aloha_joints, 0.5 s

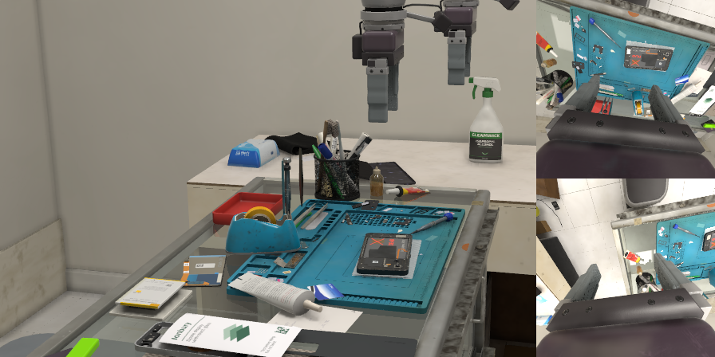R joints 10 7 19 125 1 29 -13, 336 -236 229, 0 1 -100, -3 100 1, 94. L joints -19 26 8 111 0 36 22, 412 65 220, 0 0 -100, -4 100 0, 86. Torso joints 915. Base. Camera 121 1414 486, 33 -91 -26, -94 -33 -3
[-0.339, 0.458, 0.133, 1.930, -0.001, 0.622, 0.379, 0.92, 0.179, 0.119, 0.340, 2.182, 0.023, 0.504, -0.229, 1.00, 0.915, 0.000, 0.000, 0.000]

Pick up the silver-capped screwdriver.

[-0.325, 0.730, 0.068, 1.572, -0.005, 0.768, 1.114, 0.42, 0.002, 0.223, 0.470, 2.056, 0.509, 0.469, -1.043, 1.00, 0.915, 0.000, 0.000, 0.000]
